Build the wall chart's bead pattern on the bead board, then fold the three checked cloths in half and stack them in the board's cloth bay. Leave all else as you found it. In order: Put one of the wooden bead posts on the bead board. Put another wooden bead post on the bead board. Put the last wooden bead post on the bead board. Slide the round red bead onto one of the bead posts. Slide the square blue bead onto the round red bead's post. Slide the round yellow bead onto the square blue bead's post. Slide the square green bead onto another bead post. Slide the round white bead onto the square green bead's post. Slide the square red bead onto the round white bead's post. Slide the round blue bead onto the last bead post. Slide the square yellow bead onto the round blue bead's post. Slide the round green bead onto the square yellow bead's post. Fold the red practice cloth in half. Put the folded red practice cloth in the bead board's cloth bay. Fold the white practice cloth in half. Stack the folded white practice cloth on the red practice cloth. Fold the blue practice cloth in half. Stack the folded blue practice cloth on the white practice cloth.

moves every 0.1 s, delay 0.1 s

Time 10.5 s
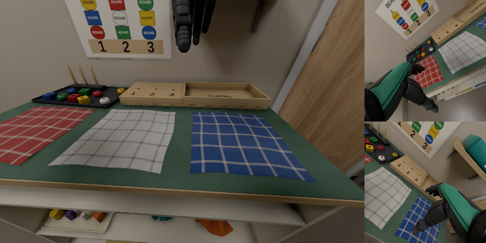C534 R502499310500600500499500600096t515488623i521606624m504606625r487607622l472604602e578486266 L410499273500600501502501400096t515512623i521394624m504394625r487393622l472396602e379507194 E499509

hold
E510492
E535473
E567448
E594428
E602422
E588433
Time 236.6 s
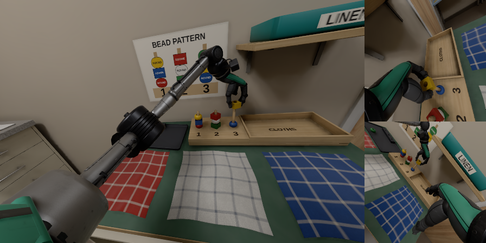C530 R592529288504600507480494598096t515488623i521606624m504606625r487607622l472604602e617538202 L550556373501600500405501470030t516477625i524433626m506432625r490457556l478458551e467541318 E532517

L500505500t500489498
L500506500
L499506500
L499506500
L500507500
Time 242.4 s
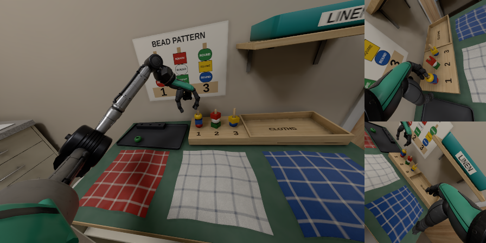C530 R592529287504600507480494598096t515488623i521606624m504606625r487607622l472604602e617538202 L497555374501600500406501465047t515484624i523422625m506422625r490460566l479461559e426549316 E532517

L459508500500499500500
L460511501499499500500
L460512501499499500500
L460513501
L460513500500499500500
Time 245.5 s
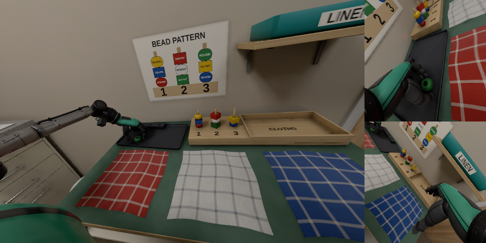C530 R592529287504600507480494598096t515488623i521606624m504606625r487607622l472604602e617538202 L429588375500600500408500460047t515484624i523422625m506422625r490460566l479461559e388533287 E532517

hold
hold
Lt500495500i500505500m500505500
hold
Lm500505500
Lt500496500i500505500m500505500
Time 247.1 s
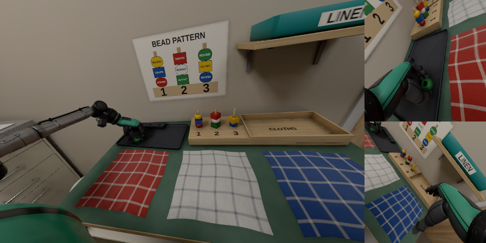C530 R592529287504600507480494598096t515488623i521606624m504606625r487607622l472604602e617538202 L430589375500600500408500460030t515477624i524431625m506432625r490460563l479460557e388533288 E532517

Li499504499r500500497l500500498
Lm500505498r500500497l500499498
hold
Lr500499498l500499498
hold
L500497500
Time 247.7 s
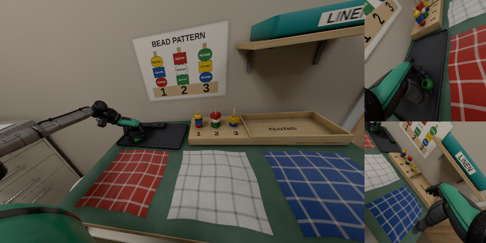C530 R592529287504600507480494598096t515488623i521606624m504606625r487607622l472604602e617538202 L430589375500600500408500460030t515477624i524432625m506433625r491460558l479460553e388533288 E532517

L499493500r499499499l500499499
L500486500
L500480500
L504476500r500499499l500500499
L510474500
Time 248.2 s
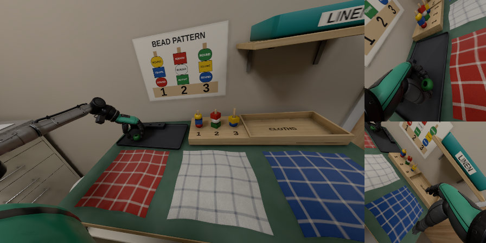C530 R592529287504600507480494598096t515488623i521606624m504606625r487607622l472604602e617538202 L430585375500600500408500460030t515477624i524432625m506433625r490458557l478458552e387533287 E532517

L520476499499501500500
L529481499
L535484499500501500500
L537485499500501500500
L537485499e513518516
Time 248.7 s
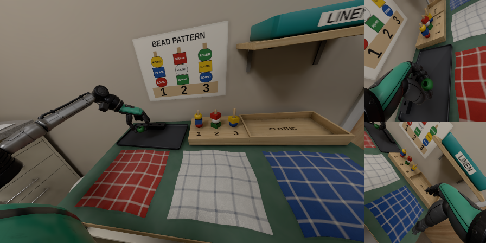C530 R592529287504600507480494598096t515488623i521606624m504606625r487607622l472604602e617538202 L439574375500600499408500461030t515477624i524432625m506433625r490458556l478458551e390538291 E532517

L538485500500501499500
L538485500501502500500
L538486499
L537485499500501500500
L537485499500501499500
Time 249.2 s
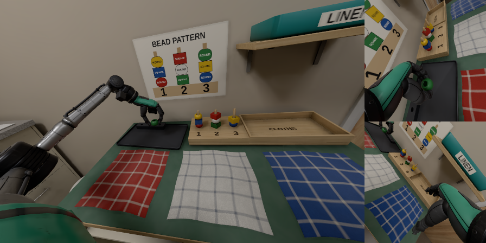C530 R592529288504600507480494598096t515488623i521606624m504606625r487607622l472604602e617538202 L459566374500600500407500463030t515477624i524432625m506433625r490458556l478458551e398547300 E532517

L537486499
L537486499500501500500
L537485499500501500500
L537485499500502500500
L538486498
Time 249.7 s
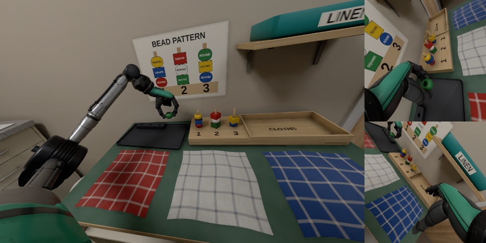C530 R592529287505600507480494598096t515488623i521606624m504606625r487607622l472604602e617538202 L478559374501600499407500465030t515477624i524432625m506433625r490458556l478458551e411550309 E532517

L538489499501501500500
L538492499
L538496499
L539498498500501500500
L540500498
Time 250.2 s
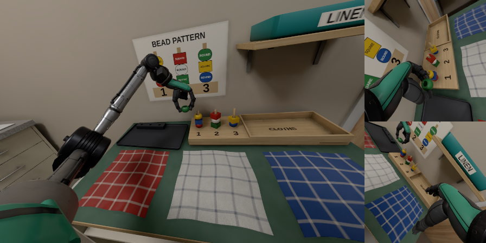C530 R592529287504600507480494598096t515488623i521606624m504606625r487607622l472604602e617538202 L498554374500600500406500466030t515477624i524432625m506433625r490458556l478458551e426550316 E532517

L540499499
L540500499501501500500
L539500499e527493504
L539500498
L539499499
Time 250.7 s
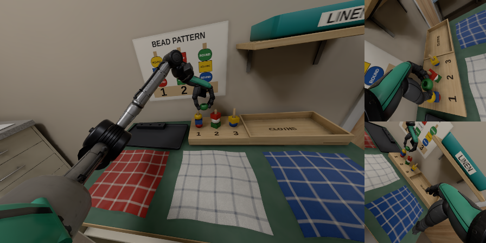C530 R592529288504600507480494598096t515488623i521606624m504606625r487607622l472604602e616538202 L518554373500600499405500468030t515477624i524432625m506433625r490458556l478458551e441548320 E532517

L540500498500501499500
L539500499
L538500499501501500500
L535499499501501500500
L530499498
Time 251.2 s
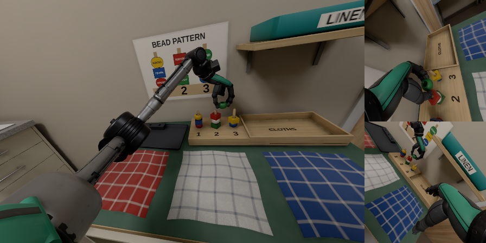C530 R592529288504600507480494598096t515488623i521606624m504606625r487607622l472604602e616538202 L538555373500600499405500469030t515477624i524432625m506433625r490458556l478458551e458544320 E532517

L523499499
L516500499
L510499499
hold
L501499500
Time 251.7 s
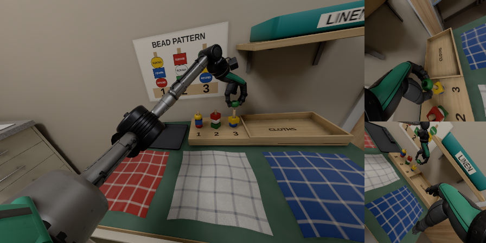C530 R592529288504600507480494598096t515488623i521606624m504606625r487607622l472604602e616538202 L549555373500600499405500470030t515477624i524432625m506433625r490458556l478458551e468541318 E532517

hold
hold
L500501500
L500502501
L500503501
L500503500
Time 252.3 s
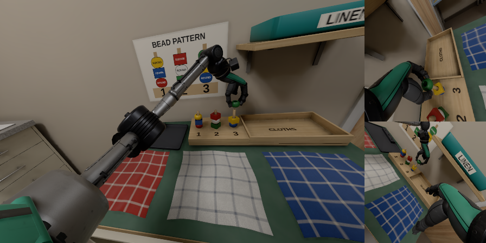C530 R592529288504600507480494598096t515488623i521606624m504606625r487607622l472604602e617538202 L550555373501600500405500470030t515477624i524432625m506433625r490458556l478458551e468541318 E532517

L500504500
L499505500
L499505500
L500505500
L500506499
